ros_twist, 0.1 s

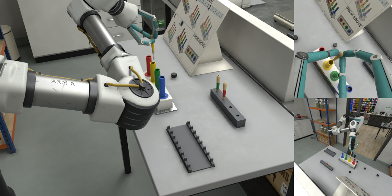R 663 -16 222, 69 8 -72, 12 -99 0, 6, tips 0 -17 200, 5 2 199, -6 2 199. Base. Camera 41 -855 679, 47 68 -56, 80 -60 -6

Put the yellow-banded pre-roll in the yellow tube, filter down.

twist: {linear: {x: -0.020, y: 0.010, z: -0.044}, angular: {x: 0.05, y: 0.12, z: -0.01}}
gripper: {position: 0.000}
thumb: {thumb_x: 0.000, thumb_y: 0.000, thumb_z: 0.000}
index: {index_x: 0.000, index_y: 0.000, index_z: 0.000}
middle: {middle_x: 0.000, middle_y: 0.000, middle_z: 0.000}
cmd_vel: {linear: {x: 0.000, y: 0.000}, angular: {z: 0.00}}
